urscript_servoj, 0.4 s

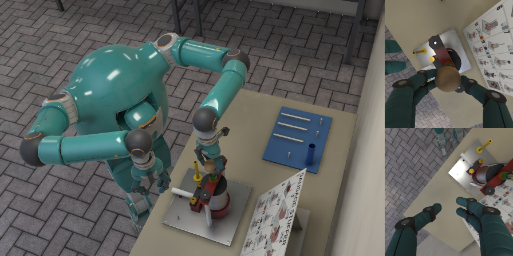R joints 126 59 -89 85 118 -96 -22, 490 -153 351, -1 0 -100, 27 96 0, 27, tips 0 -22 145, 12 22 147, -12 21 147. L joints 113 42 -73 80 -76 99 64, 503 56 289, 0 3 -100, 100 1 0, 38, tips 0 27 145, 12 -28 147, -12 -28 147. Torso joints 466. Base. Camera 1176 -390 1463, -55 32 -77, 60 79 -10
servoj([2.1999, 1.0226, -1.5456, 1.4765, 2.0682, -1.6773, -0.3902]) # right
rq_move(201) # right
set_thumb([0.000, -0.022, 0.145]) # right
set_index([0.012, 0.022, 0.147]) # right
set_middle([-0.012, 0.021, 0.147]) # right
servoj([1.9754, 0.7325, -1.2799, 1.3938, -1.3237, 1.7268, 1.1177]) # left
rq_move(178) # left
set_thumb([0.000, 0.027, 0.145]) # left
set_index([0.012, -0.028, 0.147]) # left
set_middle([-0.012, -0.028, 0.147]) # left
set_torso([0.466])
set_base([0.000, 0.000, 0.0000])

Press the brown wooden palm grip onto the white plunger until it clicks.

rq_move(200) # right
set_thumb([0.000, -0.023, 0.145]) # right
set_index([0.012, 0.021, 0.147]) # right
set_middle([-0.012, 0.022, 0.147]) # right
servoj([1.9609, 0.7333, -1.2848, 1.4069, -1.3332, 1.7121, 1.1231]) # left
rq_move(208) # left
set_thumb([0.000, -0.003, 0.133]) # left
set_index([0.012, -0.003, 0.139]) # left
set_middle([-0.012, -0.003, 0.138]) # left
